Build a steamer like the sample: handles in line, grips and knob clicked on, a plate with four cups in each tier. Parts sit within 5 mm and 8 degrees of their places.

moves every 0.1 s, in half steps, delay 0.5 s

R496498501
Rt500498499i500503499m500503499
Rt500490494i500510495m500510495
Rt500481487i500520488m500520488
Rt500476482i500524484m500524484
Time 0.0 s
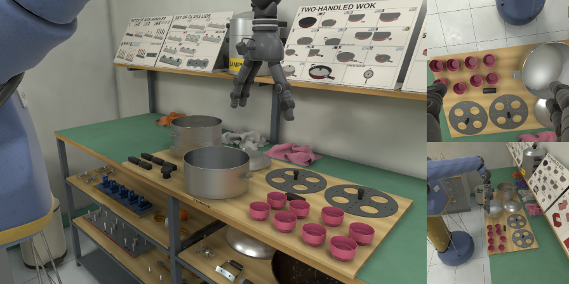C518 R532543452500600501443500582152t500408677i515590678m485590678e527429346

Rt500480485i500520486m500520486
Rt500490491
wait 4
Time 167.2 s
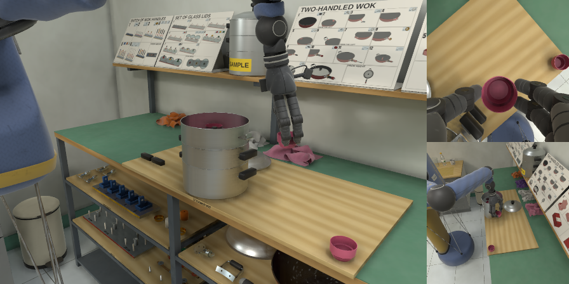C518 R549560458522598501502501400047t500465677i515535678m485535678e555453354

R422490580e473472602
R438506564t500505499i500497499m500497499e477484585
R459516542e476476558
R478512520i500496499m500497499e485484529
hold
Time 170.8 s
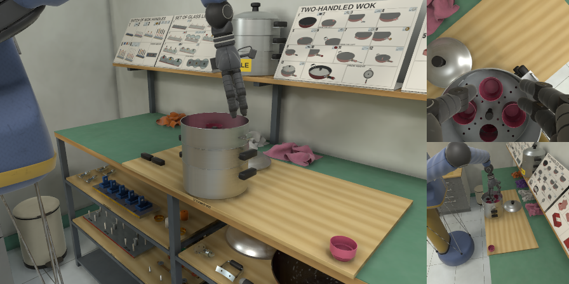C518 R520550486519598501503500400064t500456677i515542678m485543678e543423395

R553554410499500511500e507562399
R555556409499500511500e501560402
R556556407499500511500e497558408
R554556407499500511500e493558411
R553556410499500511500e491558420
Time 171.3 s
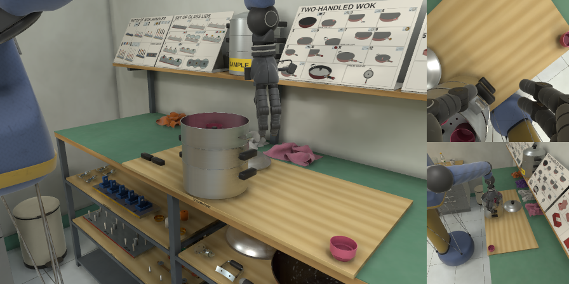C518 R538558459506600501503501400064t500456677i515543678m485543678e550435359

R553556410499500511500e488548431
R555554409499500511500e487546435
R555554409499500511500e488542445
R552554414499500511500
R540542432500500508500e493546465
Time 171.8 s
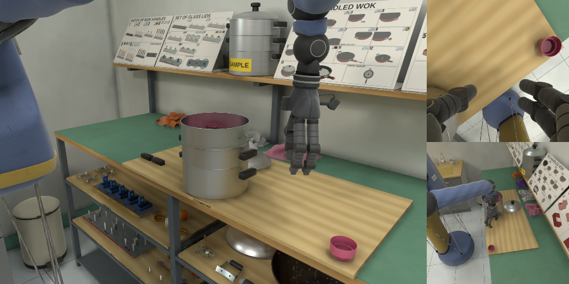C518 R553574433494600500503500400064t500456677i515543678m485543678e550451332

R527528452499500504500e494550470
R512512474
hold
hold
R496496501500500500500
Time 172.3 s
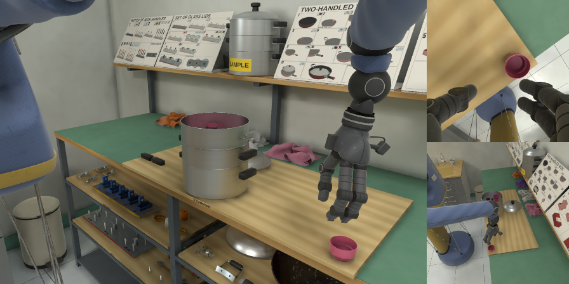C518 R568591408482598500503500400064t500456677i515543678m485543678e546463316

R498498501
hold
R498500501
R498520499e505522503
R498542499e506532507
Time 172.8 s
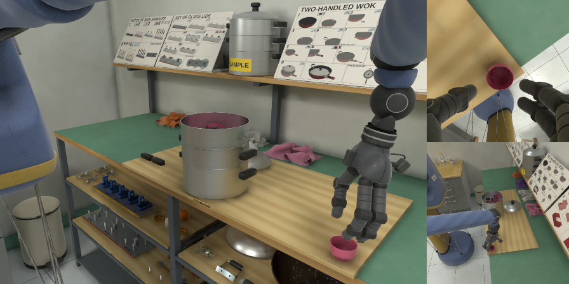C518 R572595401480598500503500400064t500456677i515543678m485543678e545470311

R499556496e508530514
R501550498t500504500i500496500m500496500e507530511
R500528500t500505500i500495500e505518503
Rt500505500m500496500
R496496499t500505500i500495500m500496500
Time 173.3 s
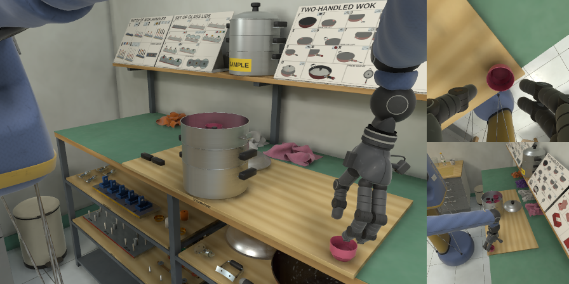C518 R572597402479598500503500400064t500456677i515543678m485543678e546471312

Rt500505500i500495500m500496500
Rm500496500
Rt500501500i500499500m500500501
Rt500504499i500497500m500498500
Rt500508498i500495499m500495499
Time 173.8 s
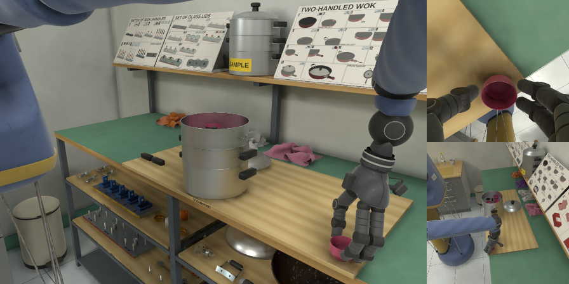C518 R573607401479598500503500400057t500460677i515539678m485540678e547476313

Rt500510497i500493498m500492498
R496494501t500508498m500493499
R491474504i500493499
R483452515
R464434536t500506499i500495499m500495499
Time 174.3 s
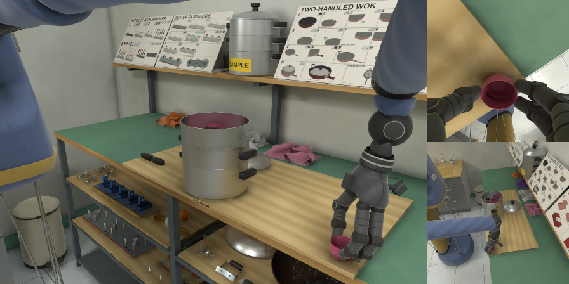C518 R573607401480598500503500400048t500465676i515535678m485536678e547477313

R444426556t500505499m500496499
R434424571i500496499m500497499e511472532
R429428575t500504500i500497500e514466544
R427430577m500498500
R427430577
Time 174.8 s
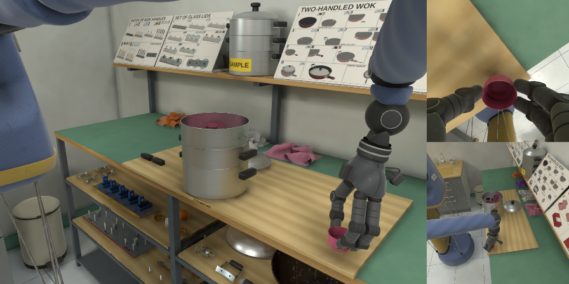C518 R571601403480598500503501400045t500467676i515533678m485535678e546476312

R427432575t500503499i500498499
R427430575t500502499m500498499e514462560
R429430575t500501500i500499500m500499500e512458561
R429430575i500499500e510462563
R427430575t500503500i500497500m500498500e508462564
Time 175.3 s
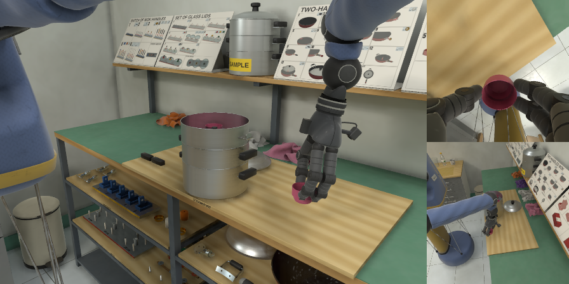C518 R553582423481598500503500400046t500466677i515533678m485535678e549468320

R427430577t500504499
R425436577m500497499
R424442580t500503499e501456582
R420454583i500498500m500498500e492434589
R418466588t500502499e490442598
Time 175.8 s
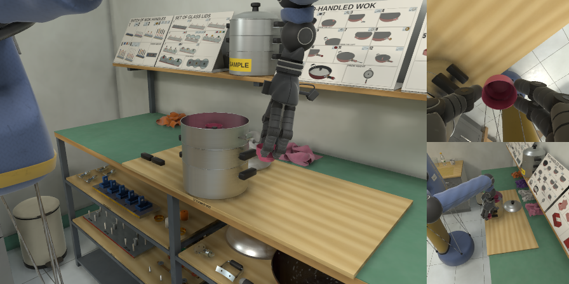C518 R534563443481598500503500400047t500465677i515534678m485536678e552457336

R414480589m500499500e493470601
R416490588501502502500t500502500m500498500e495488600
R416496588i500497499e492494605
R419500585t500503500m500497500e489498602
R436510564
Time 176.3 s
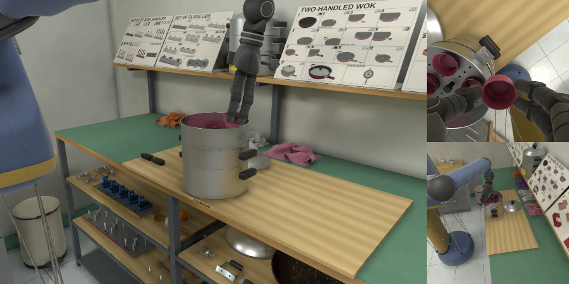C518 R514549465480598500503500400046t500466677i515534678m485536678e553443359

R457516542m500498499
R478510520t500502500i500498500m500499500
Ri500499500
hold
hold
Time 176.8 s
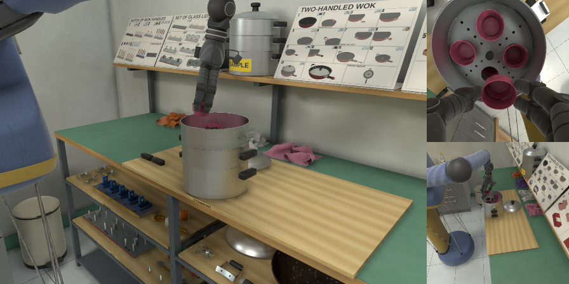C518 R492548488480598499502499400046t500465677i515533678m485535678e550436390

R498514501501500498500
R498534499t500501499
R498550499
R498558501m500499500e509532510
R498554501
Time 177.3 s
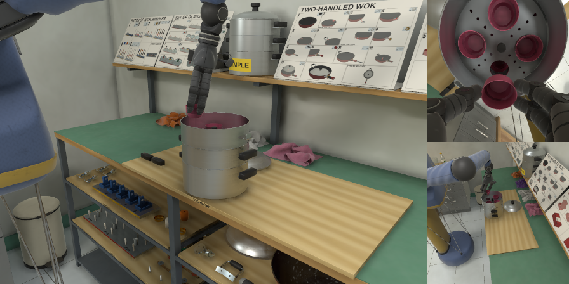C518 R489550492479598500502500400047t500465677i515534678m485536678e549438396

R498544499t500503499i500498499m500498499
R496534499t500504499i500497499
R496522499t500503500i500498500
R498510499t500501500i500499500m500499500
R498502499t500499500i500501500m500501500
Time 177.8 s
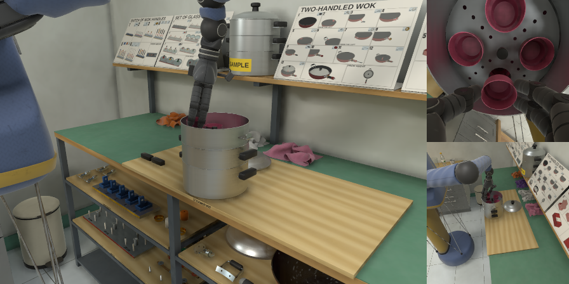C518 R489562492480598500502501400047t500465677i515534678m485536679e551443399

Rt500497500i500503501m500503501
Rt500496500i500505501m500504501
Rt500495500i500506501m500505501
Ri500509501m500504500
Ri500510500m500502499
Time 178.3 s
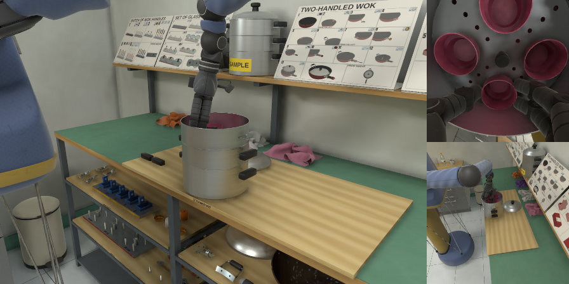C518 R489569492480598500502501400047t500465677i515534678m485535678e552449401

Ri500510500
hold
R496496499i500506501
R496476499
R496452501i500502501
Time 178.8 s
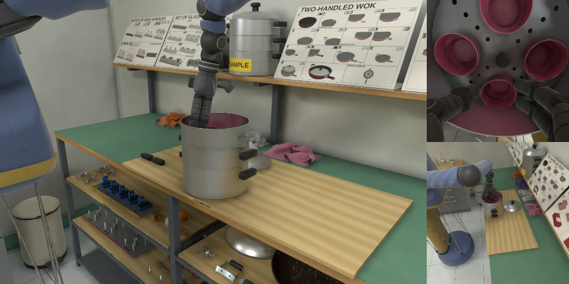C518 R489569492481598500502501400057t500459677i515536678m485541679e552449401

R493420504i500497500e490456484
R483406513499506498500t500504500i500496500m500496500e482444496
R460434544496520493500t500512500i500488500m500488500
R437478574493534489500t500512500i500488500
R424516590491540490500t500511500i500487500m500488500
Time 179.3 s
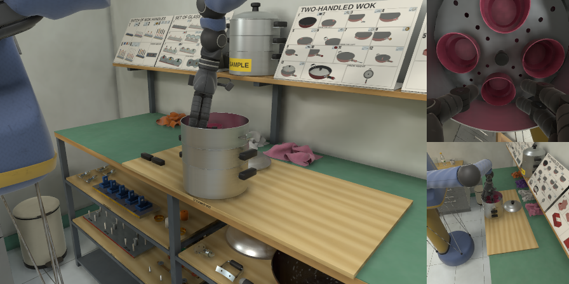C518 R489566492480598500502501400062t500459677i515545678m485541678e552448400

R426536588493540489500t500505500i500494500m500495500e460516624
R432554574496538491500i500494500m500496500e461526612
R438568564498534492500t500502499i500498499e463542605
R447580557500530492500t500505499i500495499m500496499
R450588554500528492500t500501500i500497500m500499500
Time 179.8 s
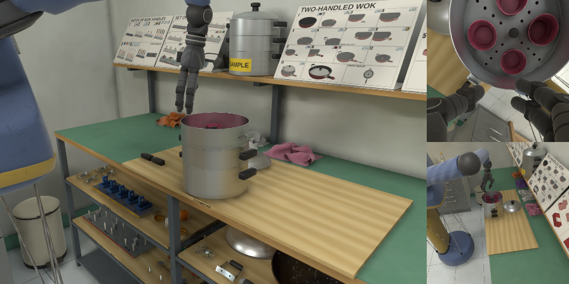C518 R479552503486599501484498401041t500469677i515534679m485531678e546437410

R452592554500526492500t500499500
R452590554500526494500e457564581
R452588552502526493500m500501500
R455584549502524491500
R465566538502520493500
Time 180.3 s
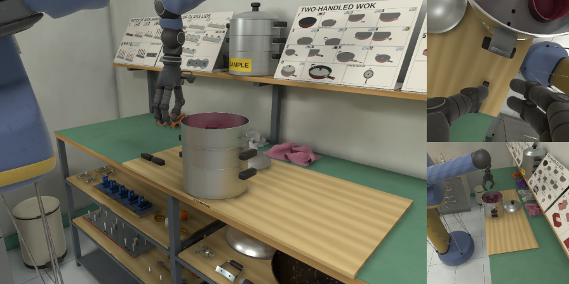C518 R464570523493600499453496412028t500475676i515527678m485525678e534445442

R476546525503514495500
R488524511
R495508503502502499500
hold
hold
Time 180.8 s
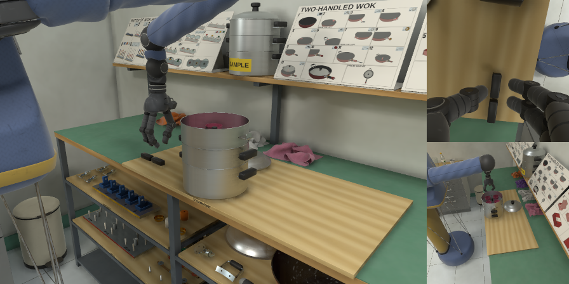C518 R451594537499600499433499426030t500473676i515525678m485525678e522463466

hold
hold
R498522501
R498546501
R496556499
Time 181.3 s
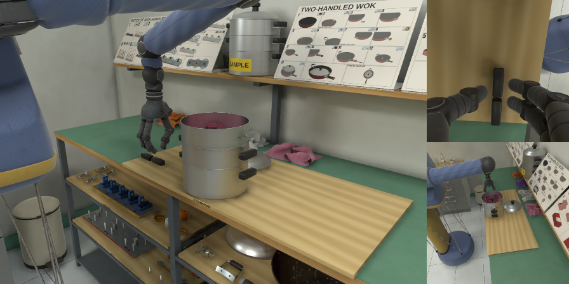C518 R450599540500600500429500429030t500473676i515525678m485526678e518469470

R496550501t500503501i500495500m500496501
R496528501t500504501i500494500m500496501
R498508499m500495500
Rt500505500i500495500m500494500e500494500
Rt500504499i500497499m500496499
Rt500507497i500495498m500494498
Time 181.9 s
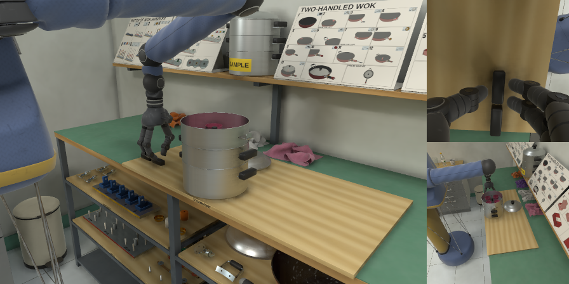C518 R449607540500600500430500429030t500473676i515525678m485526678e518475472

Rt500510496i500492497m500492497
hold
R496494501
R496480501
R498464499
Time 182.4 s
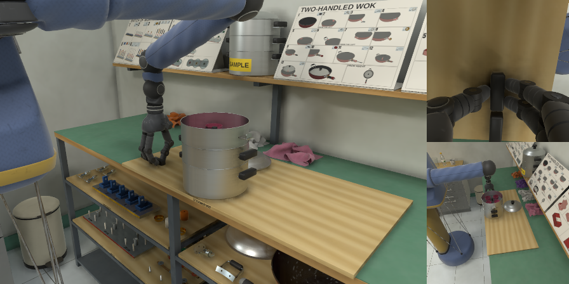C518 R449611540500600500430501429019t500478677i515519679m485520679e517476472

R504454493
R509458487
R518496481
R521536476
R514546482
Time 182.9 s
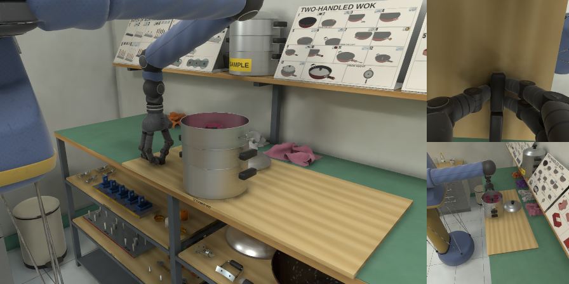C518 R449609540500600500429500429017t500479676i515518678m485519678e517475472

R506530492t500507498i500494498m500494498
R499514498t500502499i500498499m500498499
R496502499t500499500i500501500m500501500
Rt500498500i500502500m500502500
Rt500497500i500504500m500504500
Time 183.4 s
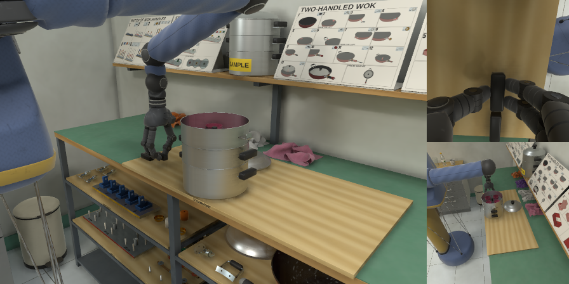C518 R453606536500600500430500429017t500479676i515518678m485519678e521473468

Rt500496500i500504500m500504500
Ri500504500m500504500
Ri500503500
R498494501i500502500
R498476501
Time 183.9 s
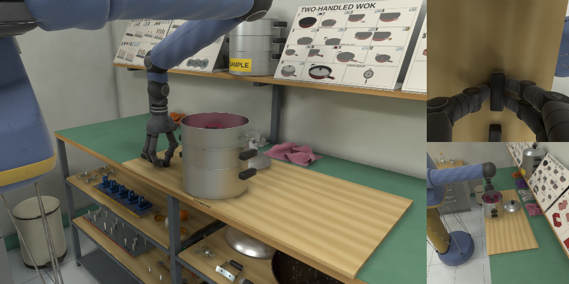C518 R454611535500600500430500429020t500477676i515520678m485521678e522477467

R496454499
R496426501500498500500e500446492
R493410504500488500500t500496500i500504500m500504500
R479430516500456500500t500488500i500513500m500513500
R468468529498426501500t500480500i500520500m500520500
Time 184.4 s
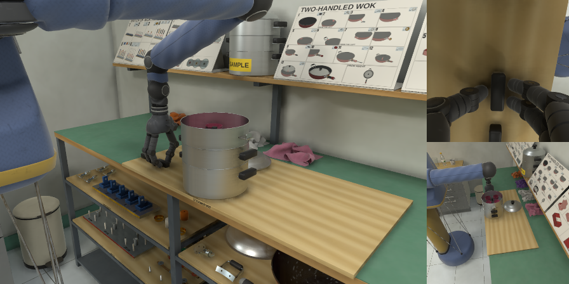C518 R454611535500600500429500429029t500473677i515525678m485525678e522476467

R462498537498412499500t500484500
R463512539500408500500e448478545
R462516537500408500500
R463514532500408500500
R463516532500410500500
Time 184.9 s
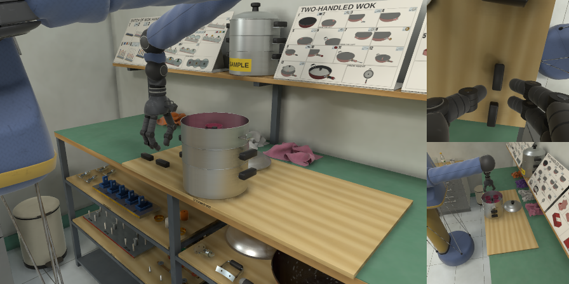C518 R452593536500600501441501419037t500469677i515529678m485529678e521463466

R465514532501414502500
R472510526502432501500
R482506517502454501500
R490502509500476500500e482494511
hold
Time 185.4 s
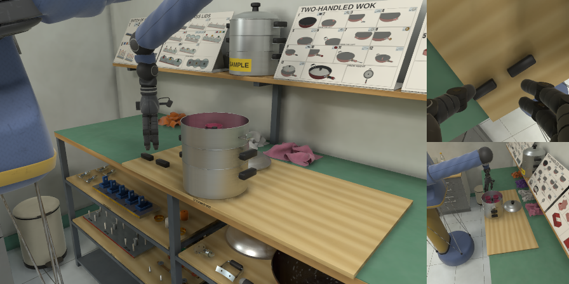C518 R443596546501600500524499403069t500453677i515545678m485545678e506456478

R498498499502500499500
hold
hold
hold
hold
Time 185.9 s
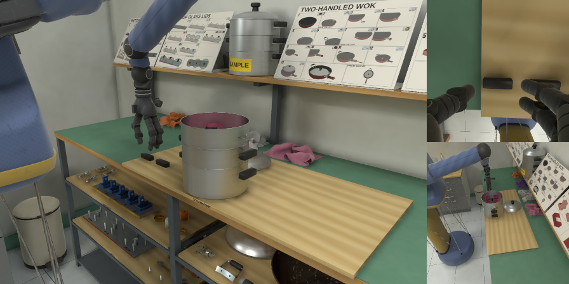C518 R437599553501600500571499430069t500453677i515545678m485545678e497453485

hold
R497498497
hold
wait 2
R498522501
R496546501
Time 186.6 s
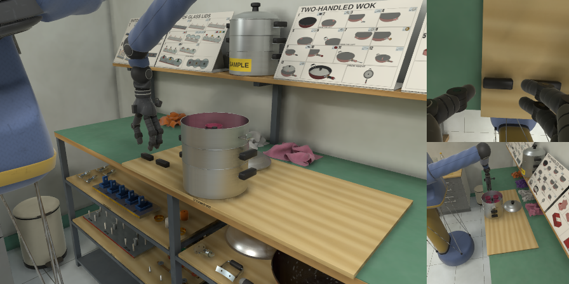C518 R437599553501600500571500430069t500453677i515545678m485545678e497453485

R496556499
R496550501500500500500t500504500i500496500m500496500
R498530499t500512500i500488500m500488500
Rt500512500i500488500m500488500
R498498499t500501500i500499500m500499500
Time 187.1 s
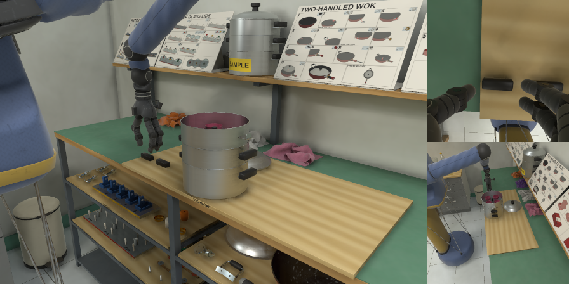C518 R437602552501600500571500429069t500453677i515545678m485545678e497454485

Rt500503499i500499499m500498499
Rt500507498i500496499m500496499
R498496501t500510498i500493499m500493499
R498476499m500493499
R503452495500504500500t500510498i500492499m500491499
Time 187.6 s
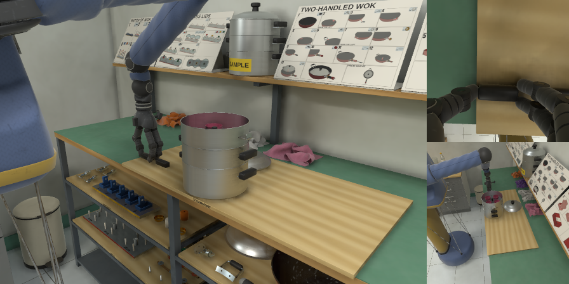C518 R437611552501600500571499429057t500460677i515539679m485539679e496462487

R518426483500520500500
R531412469500536500500e546446453
R549408456500550500500
R555410450500560500500
R561414447498564501500
R559416447498562501500
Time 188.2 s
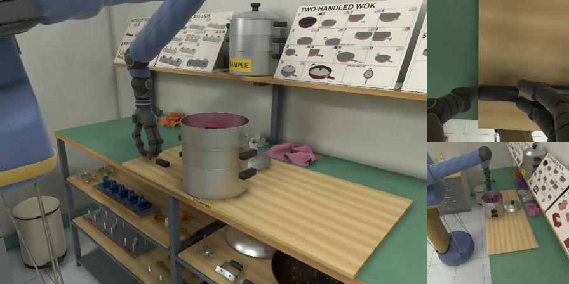C518 R437606552501600500570500429056t500460676i515539678m485540678e497459486

R559414447498562499500e554458424
R557414448498564499500e548458423
R557414448498564499500e549462419
R559416447498564501500e546466416
R564424444498568501500e546472414
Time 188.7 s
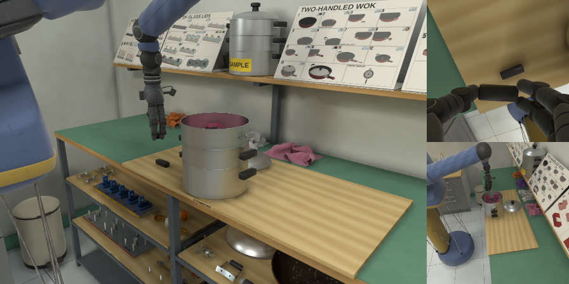C518 R450583540500600501530501404056t500460676i515539678m485539678e513446468

R563438442498568501500e542482417
R553466451496558501500
R540490465496544499500
R518500483498524499500
R503498495
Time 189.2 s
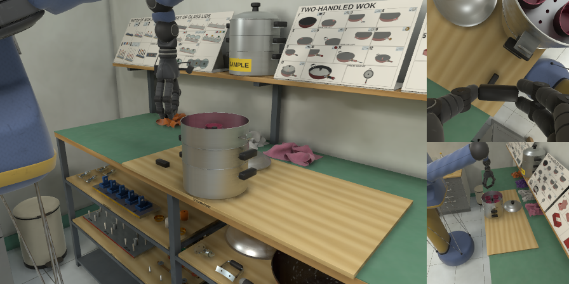C518 R467560526501600502471502404056t500460676i515539678m485539678e528434445

hold
hold
R496516499
R495534497
R498538499
